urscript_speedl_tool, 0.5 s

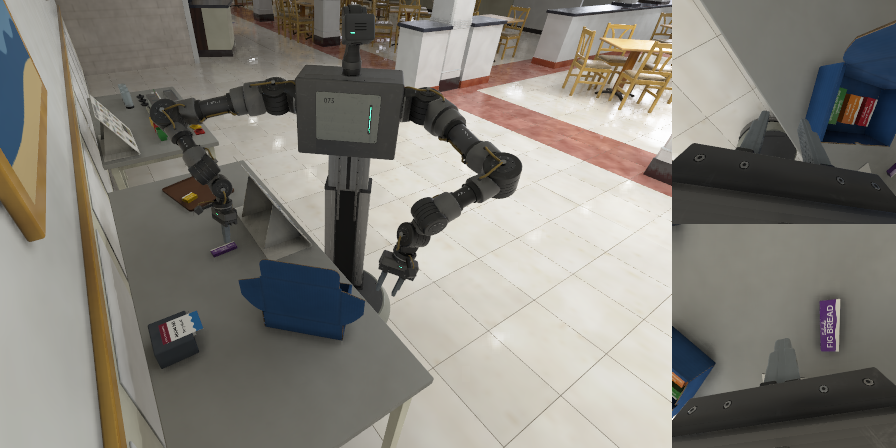R -388 875 1016, 1 97 -25, -66 19 72, 0. L 180 842 751, -29 95 -16, -95 -26 19, 41. Base. Camera 1764, 2 62 79, 100 -3 0

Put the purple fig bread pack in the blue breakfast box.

speedl(in_tool([-0.007, 0.056, -0.004, -0.18, 0.06, 0.07]), a=5) # right
rq_move(203) # right
speedl(in_tool([0.000, 0.000, 0.000, 0.00, 0.00, 0.00]), a=5) # left
rq_move(160) # left
set_base([0.000, 0.000, 0.000])
